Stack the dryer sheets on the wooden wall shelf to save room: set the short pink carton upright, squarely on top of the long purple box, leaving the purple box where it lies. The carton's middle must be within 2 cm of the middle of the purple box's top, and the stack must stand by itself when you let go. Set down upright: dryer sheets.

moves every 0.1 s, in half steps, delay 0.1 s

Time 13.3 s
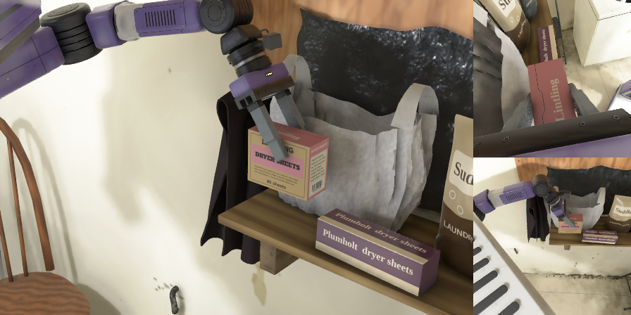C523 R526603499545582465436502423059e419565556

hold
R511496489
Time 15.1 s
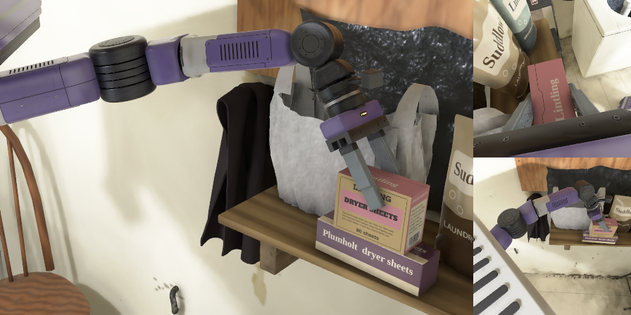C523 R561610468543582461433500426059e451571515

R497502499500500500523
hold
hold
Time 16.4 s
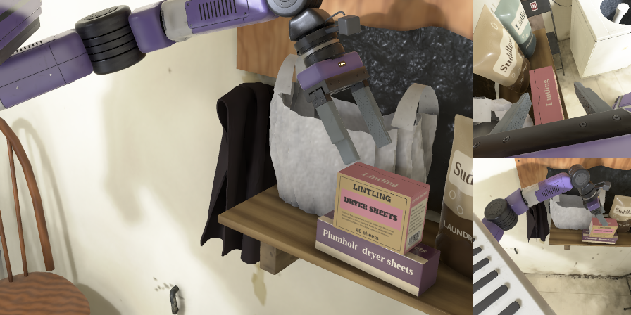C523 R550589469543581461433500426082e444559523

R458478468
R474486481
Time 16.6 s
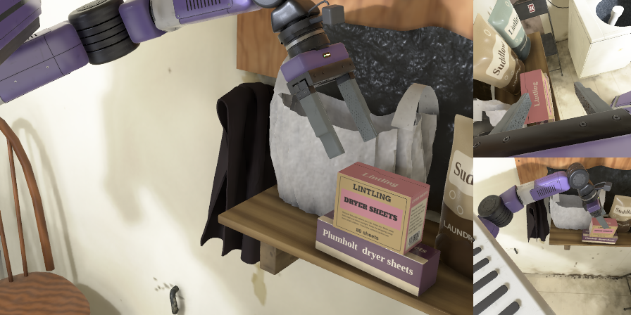C523 R544586464543582461433500426082e441556526

R488494492
hold
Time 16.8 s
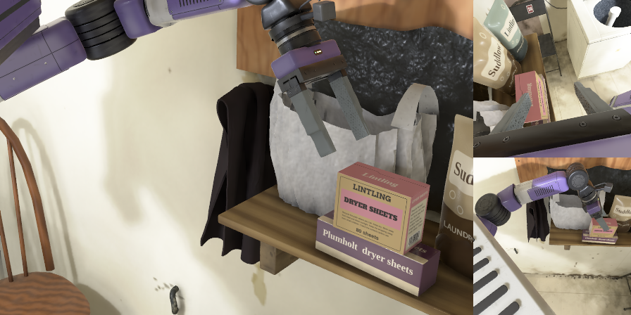C523 R541585462543582461433500426082e440554527

hold
hold
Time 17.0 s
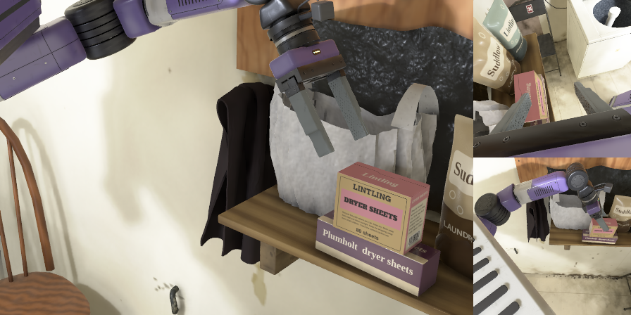C523 R541585462543582461433500426082e440554527

hold
hold
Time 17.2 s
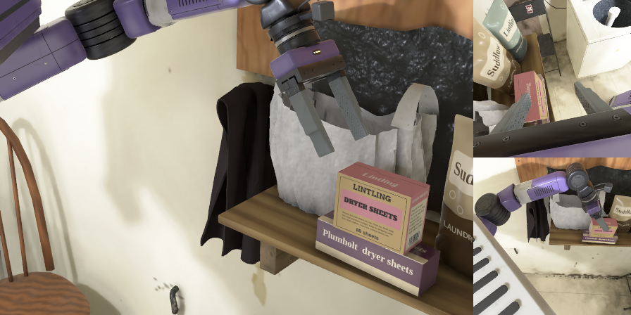C523 R541585462543582461433500426082e440554527

hold
hold
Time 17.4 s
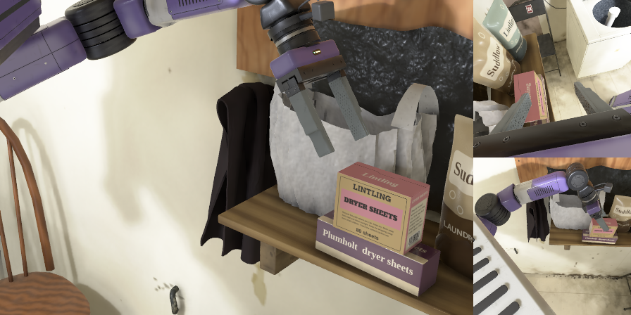C523 R541585462543582461433500426082e440554527

hold
hold
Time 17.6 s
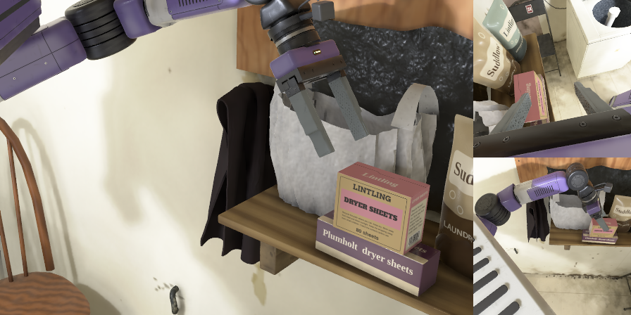C523 R541585462543582461433500426082e440554527

hold
hold
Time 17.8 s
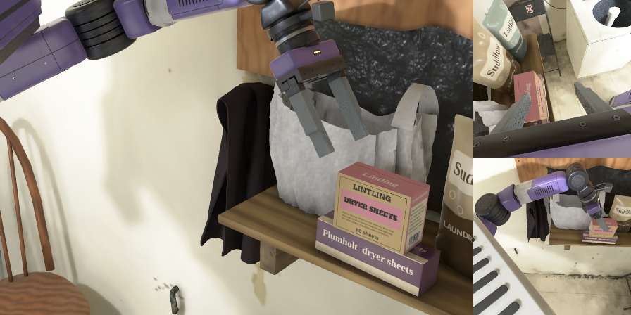C523 R541585462543582461433500426082e440554527

done
